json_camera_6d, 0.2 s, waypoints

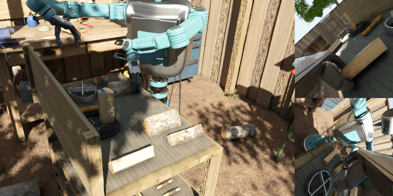R -380 -263 1259, 20 97 13, 82 -24 52, 61, tips 15 9 125, 21 84 125, 4 85 126. L -66 -55 1332, 3 95 31, -29 -29 91, 51, tips 15 -13 125, 21 -79 126, 4 -79 125. Base. Camera 620, 2 -88 -48
{"right": {"position": [-0.380, -0.263, 1.259], "rotation": [-0.538, -0.007, 0.843, 0.820, -0.236, 0.521], "gripper": 0.061, "thumb": [0.015, 0.009, 0.125], "index": [0.021, 0.084, 0.125], "middle": [0.004, 0.085, 0.126]}, "left": {"position": [-0.066, -0.055, 1.332], "rotation": [-0.955, 0.117, -0.271, -0.294, -0.288, 0.911], "gripper": 0.051, "thumb": [0.015, -0.013, 0.125], "index": [0.021, -0.079, 0.126], "middle": [0.004, -0.079, 0.125]}, "base": [0.000, 0.000, 0.000]}

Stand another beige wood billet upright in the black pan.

{"right": {"position": [-0.380, -0.262, 1.258], "rotation": [-0.538, -0.007, 0.843, 0.820, -0.236, 0.521], "gripper": 0.061, "thumb": [0.015, 0.008, 0.125], "index": [0.021, 0.084, 0.126], "middle": [0.004, 0.085, 0.126]}, "left": {"position": [-0.066, -0.054, 1.332], "rotation": [-0.956, 0.117, -0.271, -0.293, -0.286, 0.912], "gripper": 0.034, "thumb": [0.015, -0.017, 0.125], "index": [0.021, -0.074, 0.126], "middle": [0.004, -0.074, 0.125]}, "base": [0.000, 0.000, 0.000]}
